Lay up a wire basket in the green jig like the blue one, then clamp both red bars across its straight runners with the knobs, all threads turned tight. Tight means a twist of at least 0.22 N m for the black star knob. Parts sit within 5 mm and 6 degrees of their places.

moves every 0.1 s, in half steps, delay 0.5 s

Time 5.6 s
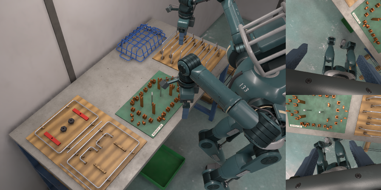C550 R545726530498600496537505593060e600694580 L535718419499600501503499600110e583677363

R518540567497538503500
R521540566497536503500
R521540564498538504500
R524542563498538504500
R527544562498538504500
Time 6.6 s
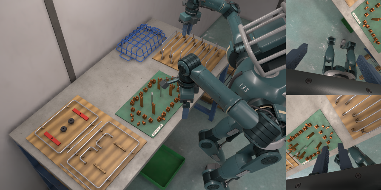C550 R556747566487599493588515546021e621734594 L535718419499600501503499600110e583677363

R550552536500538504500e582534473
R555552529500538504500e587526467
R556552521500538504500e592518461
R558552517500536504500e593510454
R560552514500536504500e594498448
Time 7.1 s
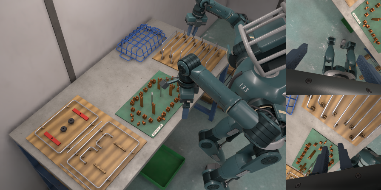C550 R566761580480598498597520512021e638749591 L535718419499600501503499600110e583677363

R560554514502538505500e588498441
R557556515502538505500e576508438
R552560512502538505500e564518437
R545562512502536505500e550522439
R533560509503532503500
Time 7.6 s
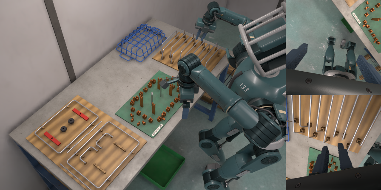C550 R582775586476597506595524479021e663753579 L535718419499600501503499600110e583677363

R522554505501526503500e527496468
R510532502499516502500e516488485
R504510502500506500500
hold
hold
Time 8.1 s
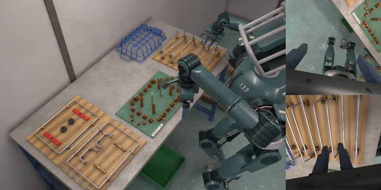C550 R595791589476596517581530449021e679757563 L536718419499600501503499600110e583677363

R501514498e507486499
R502526496e512472499
R504530495e510474498
R503528499e507482499
R502526501e504488500
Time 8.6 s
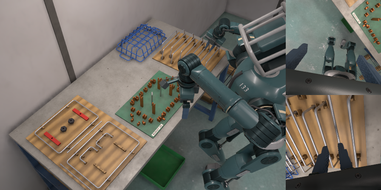C550 R596795589476595518577530443021e681755561 L535718419499600501503499600110e583676363

R500522500e500484504
R498516499e499482506
R500512500e500484504
R500508500e501490503
hold
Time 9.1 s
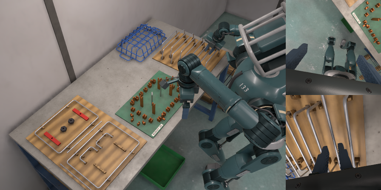C550 R597801589476595518577530444021e683751561 L535718419499600501503499600110e583677363

hold
hold
R500500500500500500479
hold
hold
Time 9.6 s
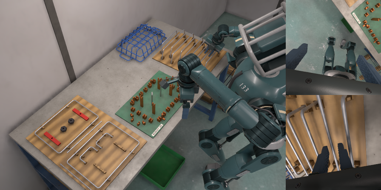C550 R596805589476595518577530444021e683747562 L535718419499600501503499600110e583677363

hold
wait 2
R500490500
R500472500e502468505
R500450500e504454506
R500430500e504468502
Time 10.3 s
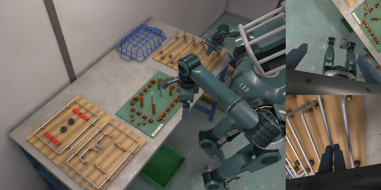C550 R596805589476595518577530444005e683747562 L535718419499600501503499600110e583677363

R500414500e502480501
R500402500e498484505
R484404497
R459414493
R431436488
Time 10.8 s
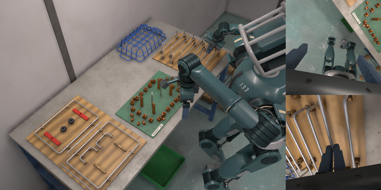C550 R596797589476595518577530444005e683740563 L535718419499600501503499600110e583676363

R411464484e415482580
R399484481502500501500e401488578
R396494482501500503500e393490568
R397498475e389494557
R398498469501500503500e386496547
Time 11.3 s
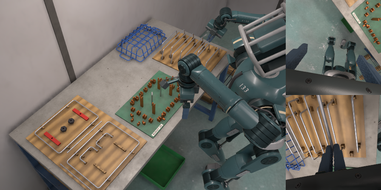C550 R591773588476595518577530444005e675734573 L536718419499600501503499600110e583677363

R403500456e382500537
R411500444
R421500432
R432498421501500503500
R443498413
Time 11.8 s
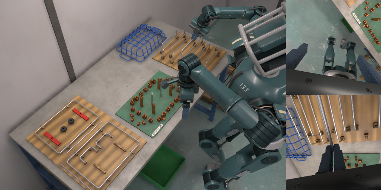C550 R564770582476595519577530443005e646732590 L535718419499600501503499600110e583677363

R452500406
R459500402e395500481 Le500500500
R466500401
R474498398499500502500
R479500396
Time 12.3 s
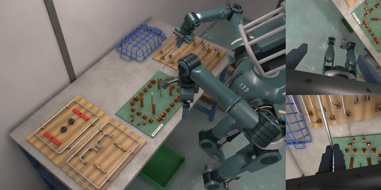C550 R542770565475595520576532443005e615734594 L535718419499600501503499600110e583677363

R481500397
R481500397500500500500e406486440
R481502397e412466432
R480506394501502503500e420456429
R483522402e430472427
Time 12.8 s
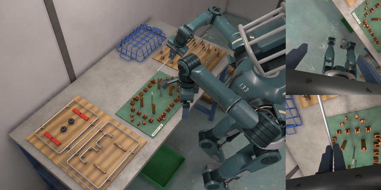C550 R533770541474595520576532443005e592734589 L535718419499600501503499600110e583677363

R482542413e441494432
R488564435
R495584467
R500586491
R500574500
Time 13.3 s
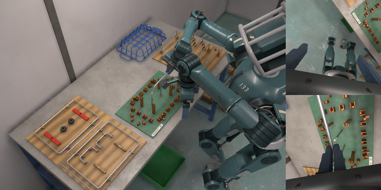C550 R527772510473594521575534443005e563727568 L535718419499600501503499600110e583677363

R500548500
R500520500
hold
hold
hold
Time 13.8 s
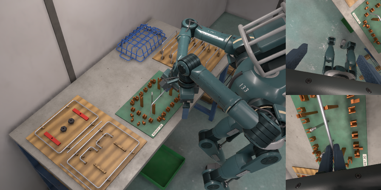C550 R525791499473594520575533443005e557735560 L535718419499600501503499600110e583677363

R500510500
R499522502
R499526502
R499524502
R500522500501500498500
R500520500
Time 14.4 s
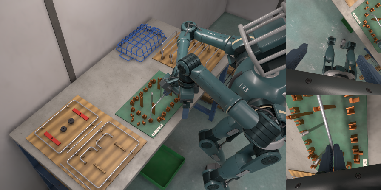C550 R525795498473594520575533443005e557737560 L535718419499600501503499600110e583677363

R500516500
R500514500
R500512500
R500510500
R500506500
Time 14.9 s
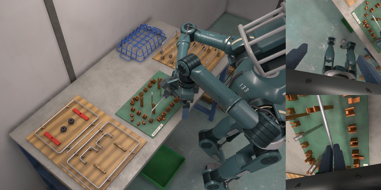C550 R525802499474594520575533443005e557740560 L535718419499600501503499600110e583677363

hold
hold
R500500500500500500516
hold
hold
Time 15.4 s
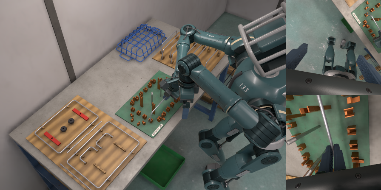C550 R525805499474594520575533443005e557742560 L535718419499600501503499600110e583677363

hold
R500498500
R503492499
R503486497
R506480496
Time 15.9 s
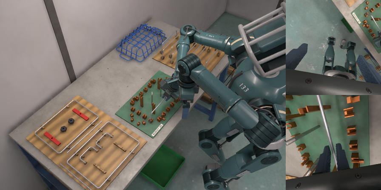C550 R525806499474594520575533443021e557742560 L535718419499600501503499600110e583677363

R507472494
R507450499
R508432512
R520434542497500497500
R532448569496500494500
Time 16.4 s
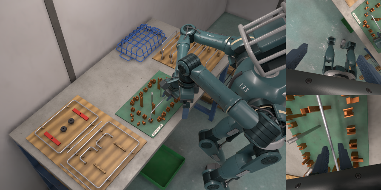C550 R526803498474594520575533443021e557741560 L535718419499600501503499600110e583677363

R539468588494500493500
R542486596495500491500e590492582
R546498598495500491500e601494577
R546500598494500493500
R544502597494500493500
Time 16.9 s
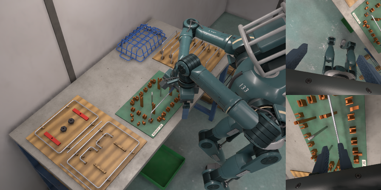C550 R530788506476595519576531442021e563734569 L535718419499600501503499600110e583677363

R544500597497500492500
R544500597497500492500
R544500597494498493500
R545500599494498493500
R545500599497500492500
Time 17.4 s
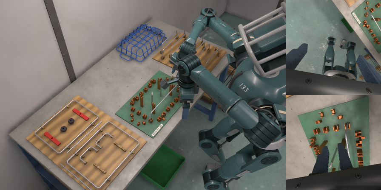C550 R542786532482597513578522441021e592733589 L535718419499600501503499600110e583677363

R544500597497500492500
R544502597495500491500
R546502598494500493500e577506489
R544500597496500494500e565508488
R544500597496498494500e552506486
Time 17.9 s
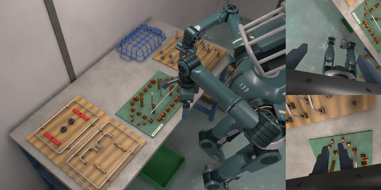C550 R554786558488599509579515441021e624734594 L535718419499600501503499600110e583677363

R544504597495498491500e540502485
R543514594497500492500e530502487
R537524587496500494500
R528536563498500495500
R518540537
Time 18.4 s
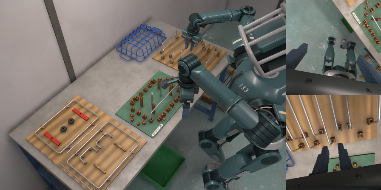C550 R566786584495600504580507441021e644735591 L535718419499600501503499600110e584677363

R508526517501500498500
hold
hold
hold
hold
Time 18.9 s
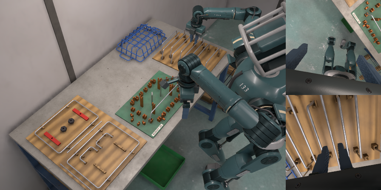C550 R575792603500600501581500441021e649735589 L535718419499600501503499600110e583677363

R498514499
R497528497
R499532497
R498530499499500502500
R500526500
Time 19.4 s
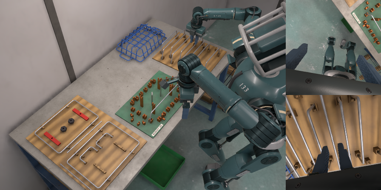C550 R575794604501600501581500441021e649735589 L535718419499600501503499600110e583677363

R500522500
R500518500e497504503
R498514499e497506503
R500508500e500504500
hold
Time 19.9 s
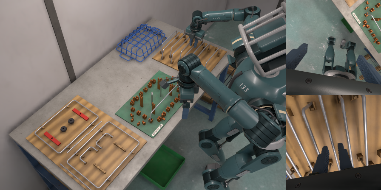C550 R575802604500600501581500441021e648734590 L535718419499600501503499600110e583677363

hold
hold
R500500500500500500479
hold
hold
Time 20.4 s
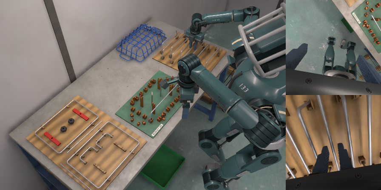C550 R575805604500600501581500441021e647735590 L535718419499600501503499600110e583677363

hold
hold
hold
R500490500
R500474500
R500452500
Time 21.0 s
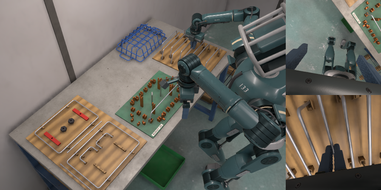C550 R575805604500600501581500441005e647735590 L535718419499600501503499600110e583677363

R500432500
R500416500e502504496
R500406500e495506502
R492404488e484502506
R483412470e476500509
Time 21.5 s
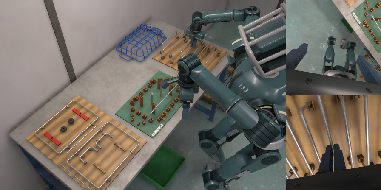C550 R575801604500600501581500441005e648735590 L535718419499600501503499600110e583677363

R469432447e466498513
R457458426e457498513
R450480416500500500500
R448492411
R448498411
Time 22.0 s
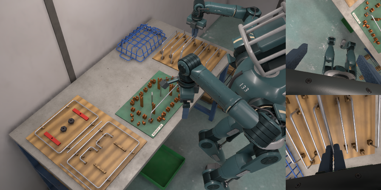C550 R574778602500600501580501441005e648735589 L535718419499600501503499600110e583677363

R448500411501500503500
R448500411
R449500409
R446500410
R446500410499502502500
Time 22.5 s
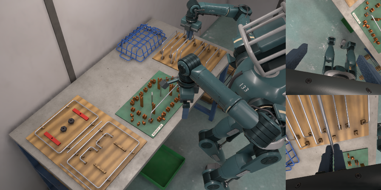C550 R561770579500600501580501440005e632734594 L535718419499600501503499600110e583677363

R448500411
R448500411e406490475
R448500411e405486468
R448498411
R448500411501500503500
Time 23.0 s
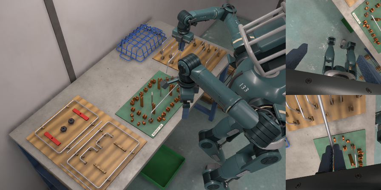C550 R548770557499600502580502440005e614733594 L535718419499600501503499600110e583677363

R448500411
R448502411
R450508412
R452524417
R457544426
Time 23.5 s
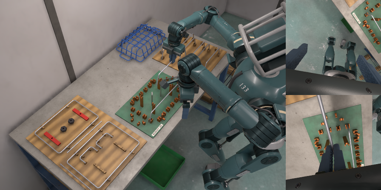C550 R532770531498600502580503440005e583730584 L535718419499600501503499600110e583677363

R467566446
R484584473499500502500e484526482
R496584494e499530497
R501570503e505530504
R501546503
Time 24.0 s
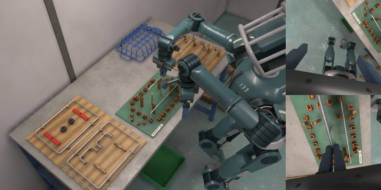C550 R519775508498600502580503440005e563732568 L535718419499600501503499600110e583677363

R499520502
R500502500
hold
hold
R500510500
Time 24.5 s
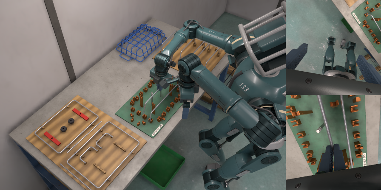C550 R517794504497600502580504440005e561739566 L535718419499600501503499600110e583677363

R500522500502502501500
R501528503
R501526503
R500522500
R500520500
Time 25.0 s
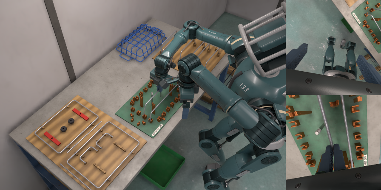C550 R517796504497600502580504440005e561739566 L535718419499600501503499600110e583677363

R500518500
R500514500
R500512500
R500510500
hold
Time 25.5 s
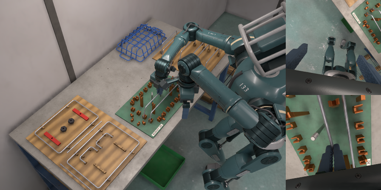C550 R517802505496600503579504439005e561742565 L535718419499600501503499600110e583677363

hold
hold
R500500500501500498516
hold
R500500500500500500500
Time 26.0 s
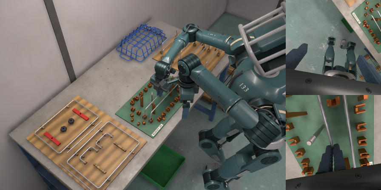C550 R517805505497600503579504439005e561744565 L535718419499600501503499600110e583677363

hold
R500488500
R500466500
R503442508
R508424521
R518428543
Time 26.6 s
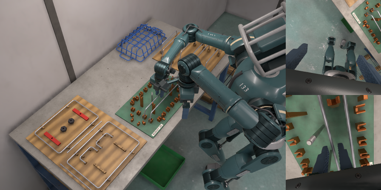C550 R517805505497600503579504439021e561744565 L535718419499600501503499600110e583677363

R528448570
R537472589499500497500
R540488597499498497500
R539496599
R538500596
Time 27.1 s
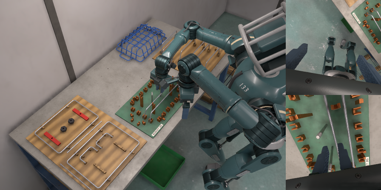C550 R518792508497600503579504439021e564738569 L535718419499600501503499600110e583677363

R538500596
R539500599499500497500
R539500599
R539500599
R538500596
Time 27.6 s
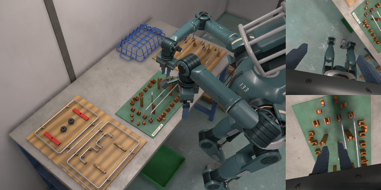C550 R528786532497600502580504440021e585736585 L535718419499600501503499600110e583677363

R538500596
R538500596501498498500
R539500599
R539500599
R540498597
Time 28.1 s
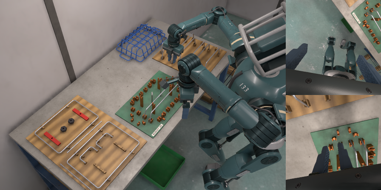C550 R539786558498600502580502440021e608735593 L535718419499600501503499600110e583677363

R538500596498500499500e544500500
R538502596e536502499
R538508596501500498500e529502500
R537518593e521500498
R530530575e513502499
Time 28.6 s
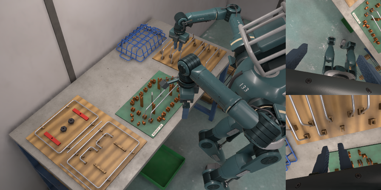C550 R548786582499600502580502440021e623734594 L535718419499600501503499600110e583677363

R520540548
R509534524
R503516508
hold
hold
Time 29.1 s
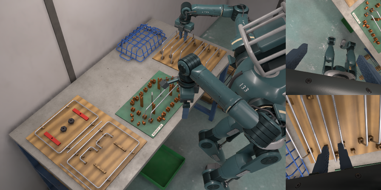C550 R559789610500600501580500440021e633734593 L535718419499600501503499600110e583677363

hold
R497514501498500499500
R496528500
R496534500
R498532499500498500500
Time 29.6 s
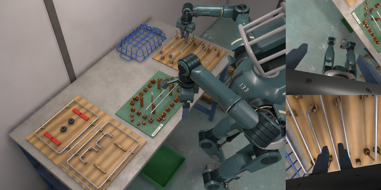C550 R561794615500600501580501440021e633734593 L535718419499600501503499600110e583677363

R500526500
R500522500
R500520500
R500516500
hold
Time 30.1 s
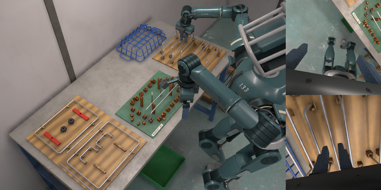C550 R561800615501600500580500441021e632734594 L535718419499600501503499600110e583677363

hold
hold
R500500500500500500479
hold
hold
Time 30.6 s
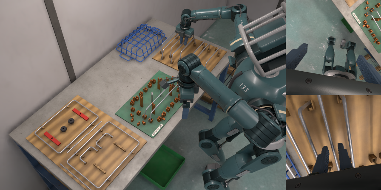C550 R561805615501600500581500441021e631734594 L535718419499600501503499600110e583677363

hold
hold
hold
R500490500
R500474500
R500452500
